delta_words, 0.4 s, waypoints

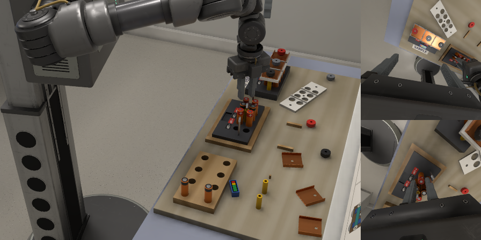R 184 844 1256, 0 100 0, 92 0 40, 23. L 258 672 1474, 0 100 0, -16 0 -99, 110. Base. Camera 949, 0 60 80, 100 1 0

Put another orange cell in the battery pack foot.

R left 24 up 55 near 74 cw 3 open 9 L right 0 B500500500
